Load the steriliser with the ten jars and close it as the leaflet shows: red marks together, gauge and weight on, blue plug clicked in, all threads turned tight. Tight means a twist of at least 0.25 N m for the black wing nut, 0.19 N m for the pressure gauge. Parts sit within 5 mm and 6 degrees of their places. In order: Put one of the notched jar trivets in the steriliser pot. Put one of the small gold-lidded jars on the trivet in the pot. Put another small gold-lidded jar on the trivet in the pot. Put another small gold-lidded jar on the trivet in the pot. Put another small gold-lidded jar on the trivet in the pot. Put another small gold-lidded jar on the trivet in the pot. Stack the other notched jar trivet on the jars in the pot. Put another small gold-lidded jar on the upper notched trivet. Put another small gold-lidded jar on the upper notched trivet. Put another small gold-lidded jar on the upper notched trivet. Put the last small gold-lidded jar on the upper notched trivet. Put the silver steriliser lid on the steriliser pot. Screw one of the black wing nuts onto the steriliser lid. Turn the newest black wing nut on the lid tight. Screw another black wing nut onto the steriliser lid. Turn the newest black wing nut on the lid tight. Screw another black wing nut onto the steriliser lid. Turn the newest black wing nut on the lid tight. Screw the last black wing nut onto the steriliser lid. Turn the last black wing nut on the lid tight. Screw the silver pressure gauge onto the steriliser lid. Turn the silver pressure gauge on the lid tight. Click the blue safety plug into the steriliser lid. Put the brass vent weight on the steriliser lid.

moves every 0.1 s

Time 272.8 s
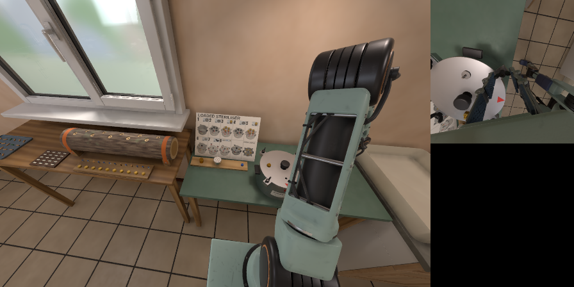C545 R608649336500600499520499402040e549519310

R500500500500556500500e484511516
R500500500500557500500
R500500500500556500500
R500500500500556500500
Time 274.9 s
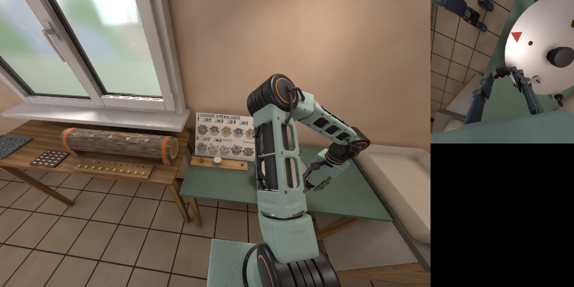C545 R608648336500600500444500583051e529540330

R500501500500463500500
R500500500500447500500
R500499500500441500500e511483488
R500499500500441500500
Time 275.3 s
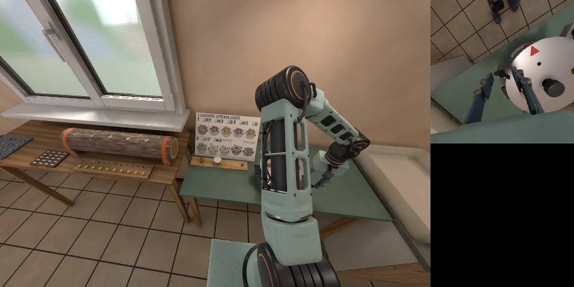C545 R608649336500600500404500527051e533534326

R500500500500441500500
R500500500500441500500
R500499500500440500500
R500499500500441500500e513486486
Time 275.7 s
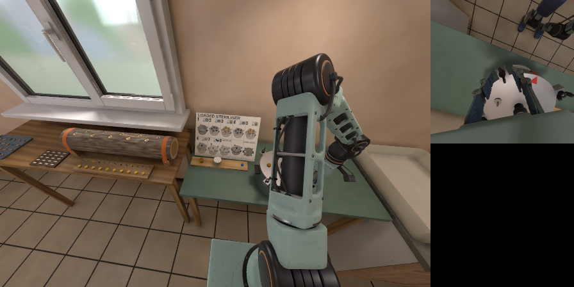C545 R608649336500600500419500442051e540526320

R500500500500441500500
R500500500500441500500
R500500500500442500500
R500500500500441500500
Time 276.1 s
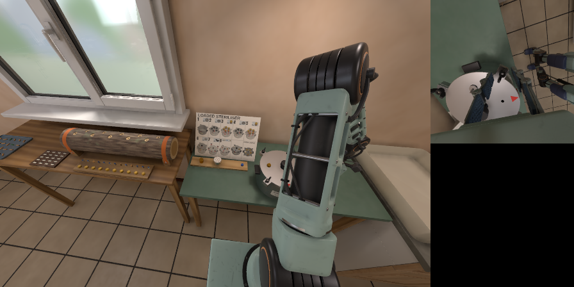C545 R608649336500600500496500400051e546521313

R500499500500442501500e514492486
R500499500500441501500
R500500500500442500500
R501500500501441500500
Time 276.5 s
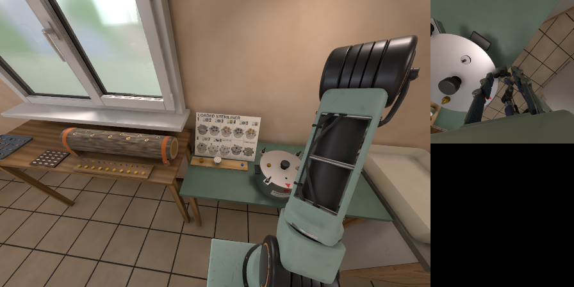C545 R608649336500600499575500434051e552517307

R500500499500441500500
R500500500500442500500
R499500500500441500500e512497489
R501500500500442500500
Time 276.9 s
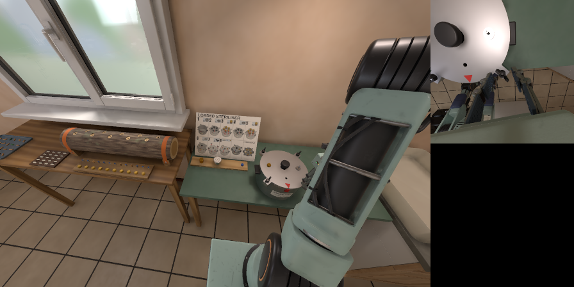C545 R608649335500600500598500518051e559515301

R500500500500441500500
R500500500500441500500
R500500500500442500500
R500500500500442500500
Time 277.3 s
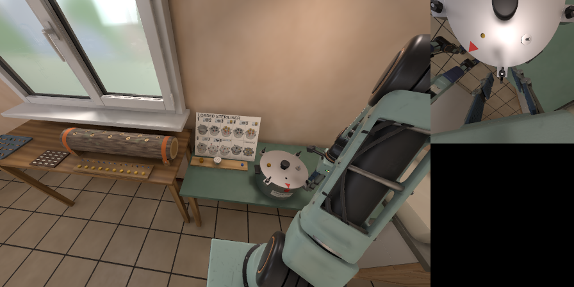C545 R608649336500600499547500588051e565514295

R501500500500442500500
R500500500500442500500
R500500500500441500500e511500489
R500500500500455501500
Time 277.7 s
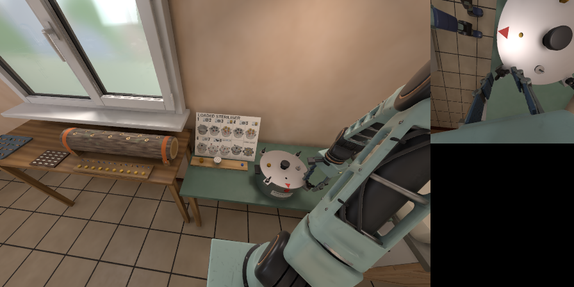C545 R609649336501600499460501592051e570514290

R500500500500479501500
R500500499500495500485
hold
hold
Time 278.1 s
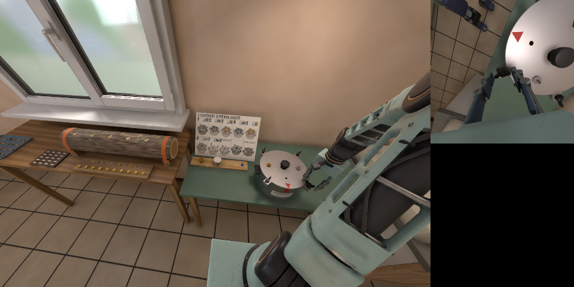C545 R609649335500600499444501583044e572514289

hold
R501500500
hold
R501500500500514500493
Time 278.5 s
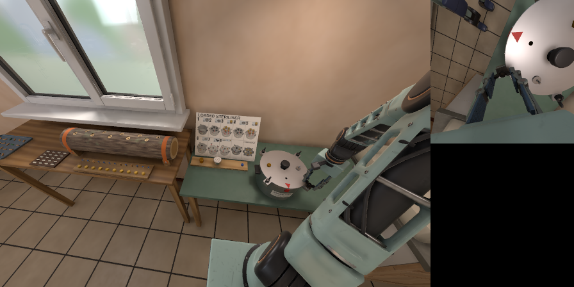C545 R609649335500600499444501583040e572514289

R501500500500538500504
R500500500500554500500
R500500500500559500500
R500500500500559500500
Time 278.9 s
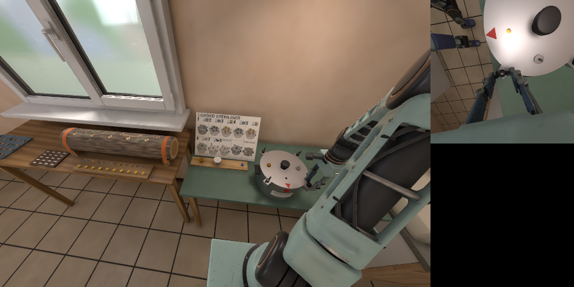C545 R608649335500600499512501599040e567514293

R500500500500559500500e485501514
R500500500500559500500
R500500500500558500500
R500500500500558500500
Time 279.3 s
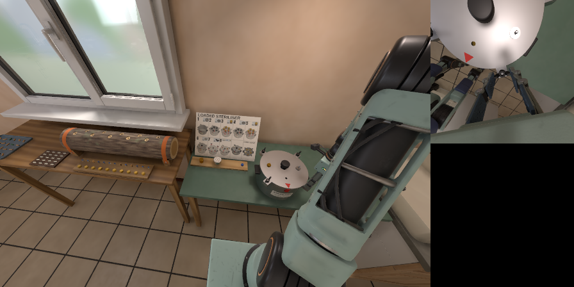C545 R608649335500600500585500553040e561514298

R500500501500559500500
R500500501500559500500
R500500501500559500500e484505516
R500500501500559500500
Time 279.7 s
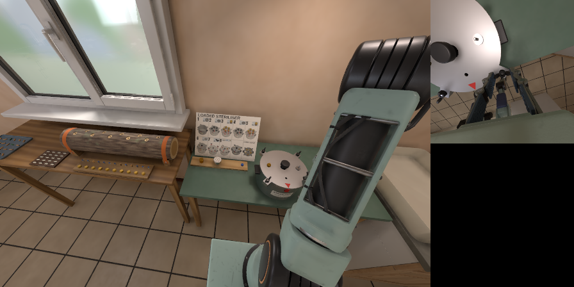C545 R608649336500600500594500467040e555516304

R500500501499559500500
R501500501500559500500
R501500500500559500500
R501500500500558500500
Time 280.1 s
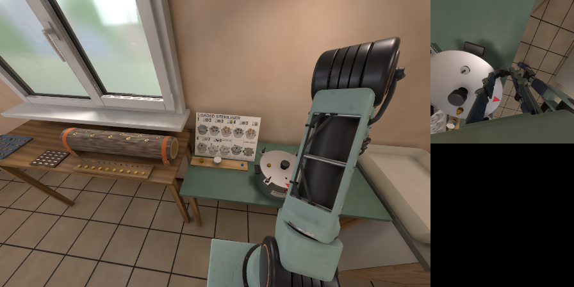C545 R608649335500600500533500406040e549519310

R500500500500559500500e484512517
R500501500500559500500
R500501500500559500500
R500501500499559500500
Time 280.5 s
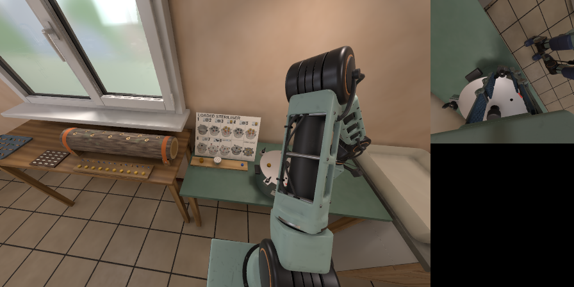C545 R608649336500600500447500415040e542524317

R500501500499559500500
R500501500499558500500e485517517
R500501500499558500500
R500501500499558501500
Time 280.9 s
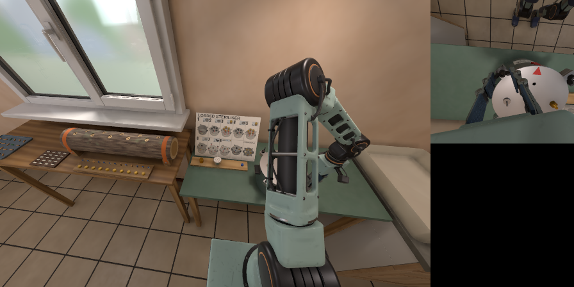C545 R608649336500600500401500489040e536531324

R500501500500559501500e487520515
R500501500500559501500
R500501500499559501500
R500501500500546501500
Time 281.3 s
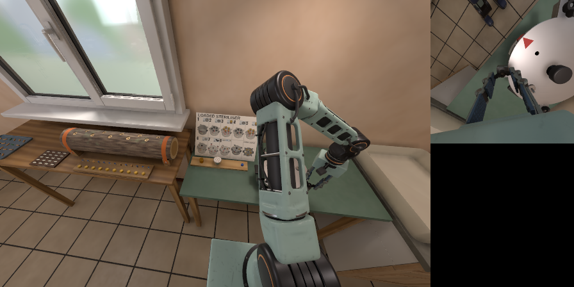C545 R608649336500600500430500571040e530539330

R500501500500521500500
R500501500500505500500
hold
hold
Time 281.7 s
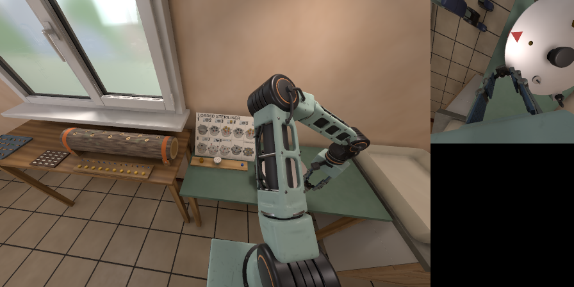C545 R608649336500600500444500583040e530540330

R500501500500500500510
hold
hold
hold
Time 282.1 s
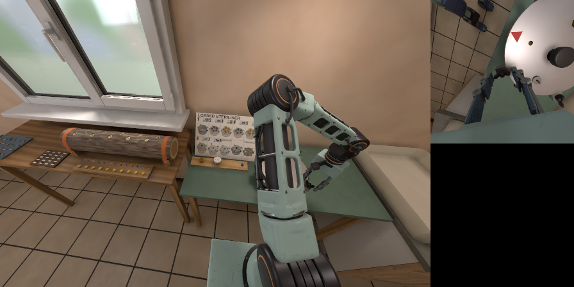C545 R608649336500600500444500583050e530540330

R500499499500486500500
R500499500500463500500e505490494
R500500500500447500500
R500500500500441500500
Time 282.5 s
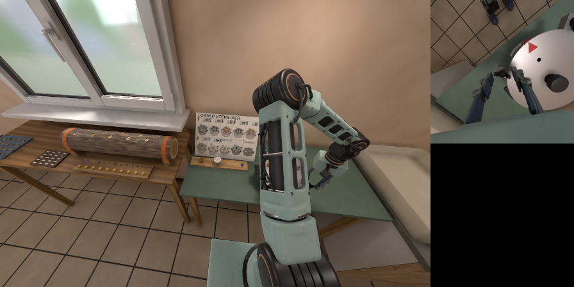C545 R608649336500600500407500538051e532536328

R500500500500440500500
R500500500500441500500e512484487
R500500500500441500500
R500499500501442500500
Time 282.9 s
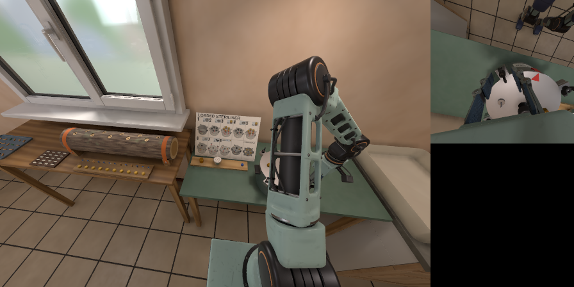C545 R608649336500600500413500450051e538529322

R500499500501442500500
R500500500500442500500e513488487
R500500500500442500500
R501500500500442500500
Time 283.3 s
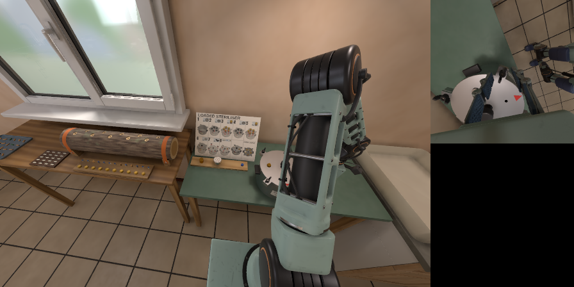C545 R608649335500600500483500401051e544523315

R501499500500441500500
R500499500500440500500
R500500500500441500500
R500500500500441500500e513494487
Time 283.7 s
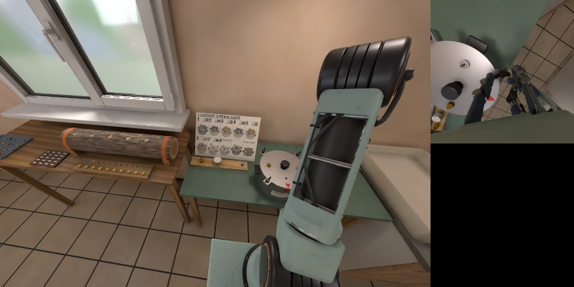C545 R609649336500600500567500426051e551518308

R500500500500441500500
R500500500500441500500
R500500499500442500500
R500500500500442500500
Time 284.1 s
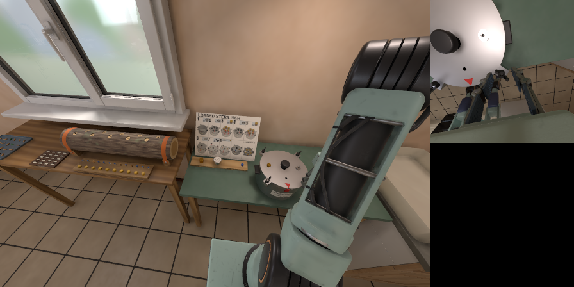C545 R609649335500600500600500507051e557516302

R500500500500442500500
R500500500500442500500
R500500500500442500500e511498489
R500500500500442500500
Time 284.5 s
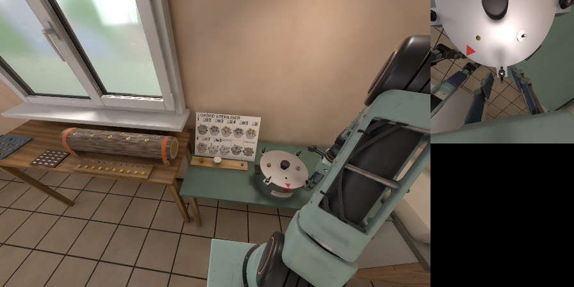C545 R609649336500600499557500582051e563514297

R500500500500442500500
R500500500500442500500
R500500500500441500500
R500500500500441500500
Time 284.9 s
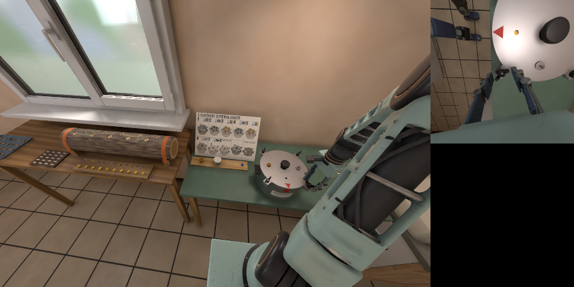C545 R609649335501600499472501596051e569514291

R500500500500455501500
R500500500500478501500
R500500500500495500485
hold
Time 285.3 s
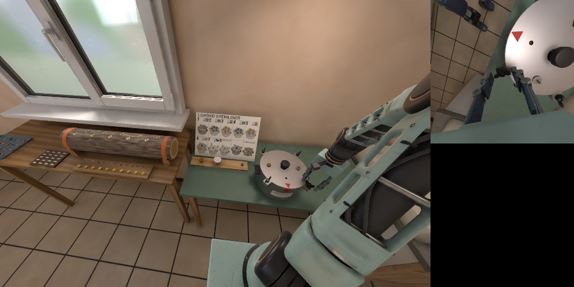C545 R609649336500600499444501583048e572514289

hold
hold
hold
hold
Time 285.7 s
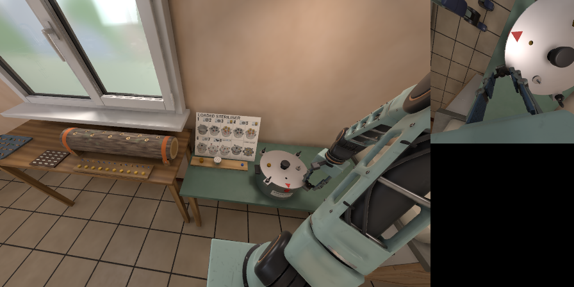C545 R609649336500600499444501583040e572514289

R501500499500514500493
R500500499500537500504
R500500500500554500500
R500500500500559500500
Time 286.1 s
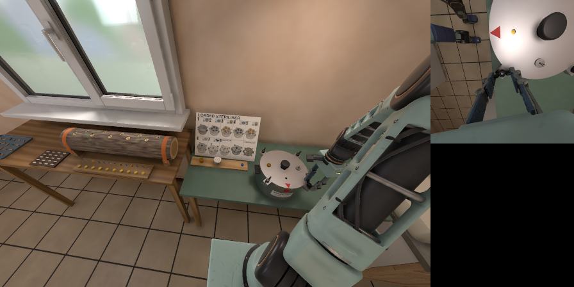C545 R609649335500600499501501600040e569514291

R500500500500559500500
R500500500500558500500
R500500500500558500500
R500500501500559500500
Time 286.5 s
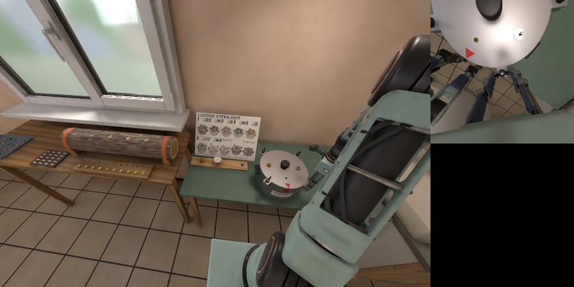C545 R609649335500600500579500562040e564514296

R500500501500558500500e485503516
R500500501500558500500
R501500501500559500500
R501500501500559500500
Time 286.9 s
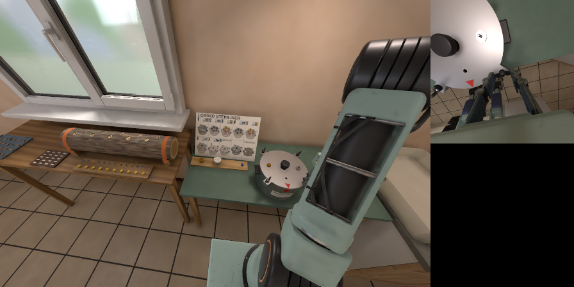C545 R608649335500600500597500477040e558515302

R501500501499559500500
R501500501499559500500
R501500501500559500500
R501500501500559500500e484509516
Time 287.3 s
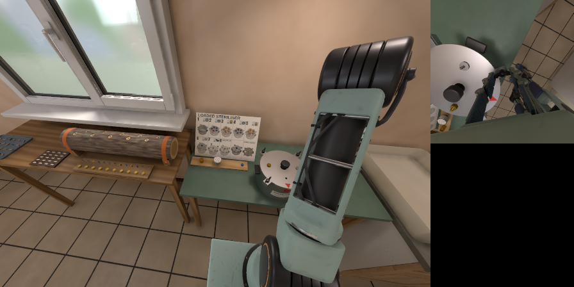C545 R608649335500600500543500410040e552518308

R502500501500558500500
R502501501500558500500
R502501500500559500500
R502501500499559499500
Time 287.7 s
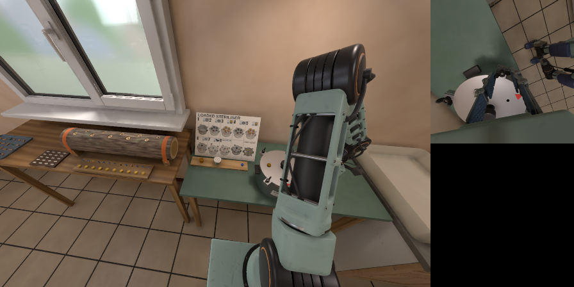C545 R608649336499600500457500410040e545522315

R501501500499559499500e483515518
R501501500499559500500
R501501499499558500500
R501501499499559500500
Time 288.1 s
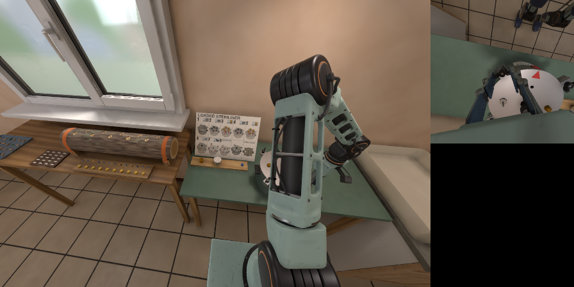C545 R608649336500600501403500477040e538528321

R501501499499560500500e485520517
R501501499499560501500
R500501499499559501500
R500501499499558501500e489520514
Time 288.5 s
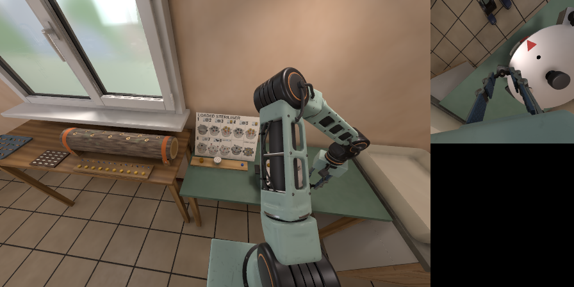C545 R608649336500600500422500563040e532536327

R500501499500545501500
R500501499500521500500
R500501500500506500500
hold
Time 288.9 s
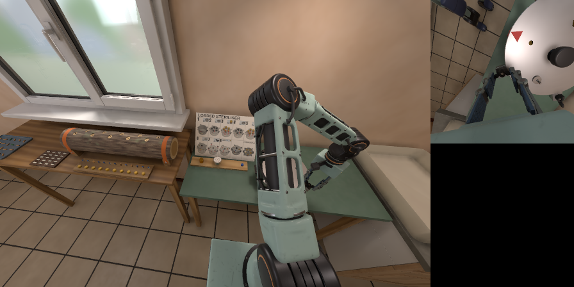C545 R609649336500600500444500583040e530540330

hold
R500501500500500501510
hold
hold
hold
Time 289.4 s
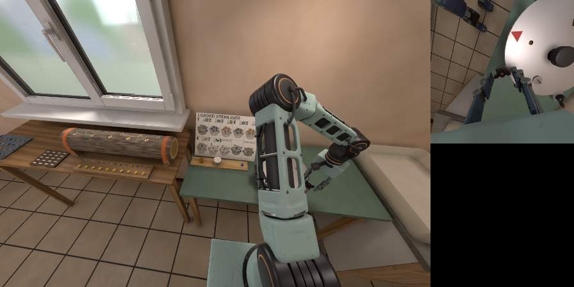C545 R609649336499600500444500583051e530540330

R499499500500486500500
R500500500500463499500
R500500499500447499500e508485490
R500500499500441500500
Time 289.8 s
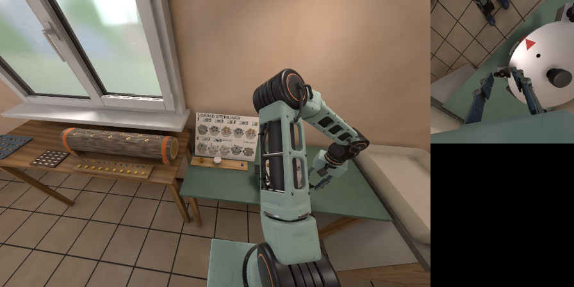C545 R608649336500600500412500548051e532536328

R500499500500441500500
R501499501500441500500
R500500500500441500500e513486487
R500500500500442500500
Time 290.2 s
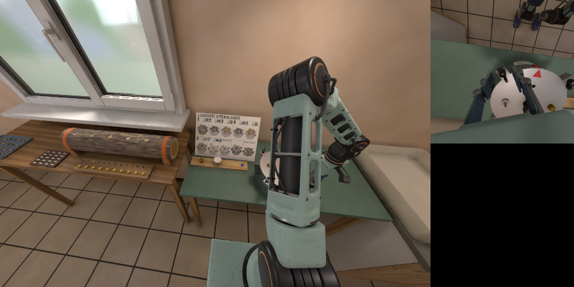C545 R609649336500600500408500461051e538528322

R500500500500441500500
R500499500500441500500
R500499500500441501500
R500500500500441501500
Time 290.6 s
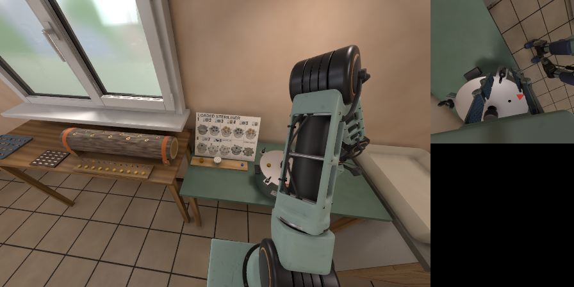C545 R608649336500600499473499404051e545522315

R501500500501442500500e514491486
R500500500501442500500
R499500500500455500500
R501499500500479500500
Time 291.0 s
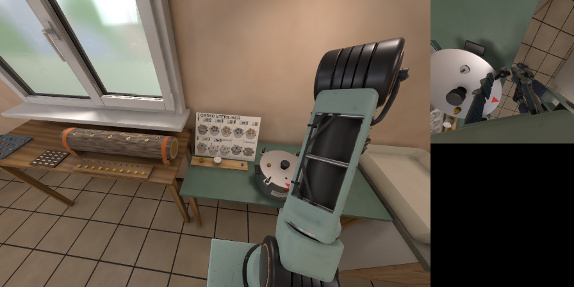C545 R609649336500600500552500415051e551518309

R500500500500495500480
hold
hold
hold
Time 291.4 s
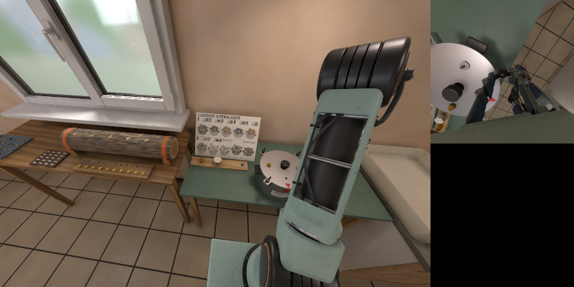C545 R609649336500600500556500417041e551518308

hold
hold
R500500500500513500500
R500500500500537500500
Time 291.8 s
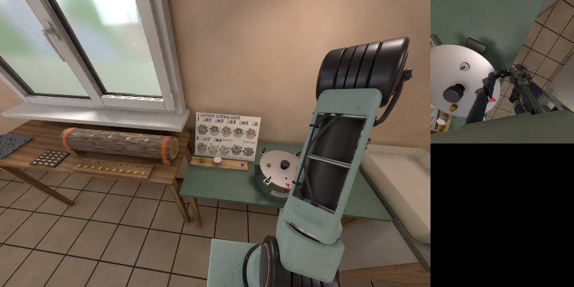C545 R609649336500600500549500413040e551519309

R500500500500553500500
R500500500500558500500
R500500500500559500500e484512517
R500500500500559501500
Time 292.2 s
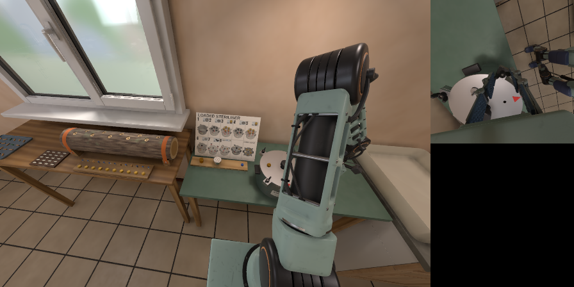C545 R609649335500600500467500406040e544522315

R500500500500558501500
R500500501499558500500
R500500501499559500500e484518518
R500500501499559500500
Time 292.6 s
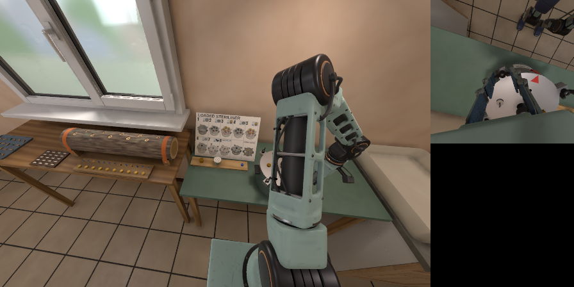C545 R608649335500600500406500467040e538529322

R501500501499558501500
R501500501500558501500
R501500501500545500500e491516511
R501500501500523500500
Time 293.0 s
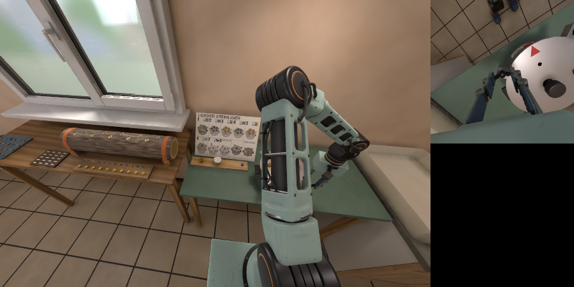C545 R608649336500600500410500544040e533535327

hold
hold
R501500501500502500511
hold
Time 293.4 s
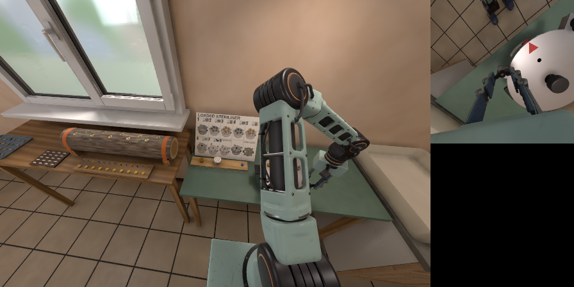C545 R608649336500600500413500548041e532536328

hold
hold
hold
hold
hold
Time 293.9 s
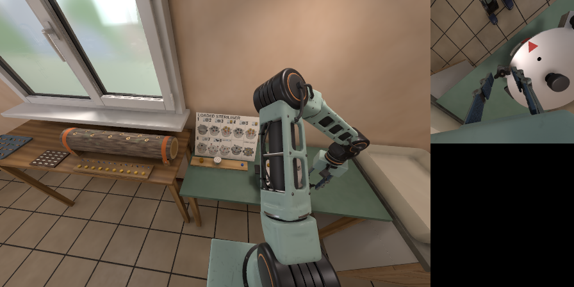C545 R609649336500600500413500550051e532536328

R500490499
R499477500500499500500
R493465504500493500500
R485461509500484500514
